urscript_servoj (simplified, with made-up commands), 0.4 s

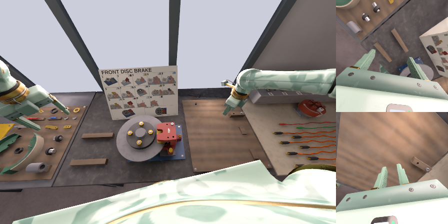R joints 96 70 -118 103 107 -76 21, 405 -404 111, -1 1 -100, 56 -83 -2, 27. L joints 89 69 -84 107 125 -112 107, 430 368 246, 0 0 -100, 53 -85 0, 89. Torso joints 404. Base. Head -12 54. Camera 116 -15 603, 57 -12 -81, -21 -98 0
right: servoj([1.6827, 1.2246, -2.0666, 1.7992, 1.8633, -1.3244, 0.3654])
right: rq_move(192)
left: servoj([1.5471, 1.2028, -1.4575, 1.8711, 2.1842, -1.9582, 1.8591])
left: rq_move(48)
set_torso([0.404])
set_base([0.000, 0.000, 0.0000])
set_head([-0.2085, 0.9434])

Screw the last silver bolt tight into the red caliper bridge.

right: servoj([1.5340, 1.2609, -1.9721, 1.4241, 1.9780, -1.2591, -0.5926])
set_base([0.000, 0.000, -0.0001])
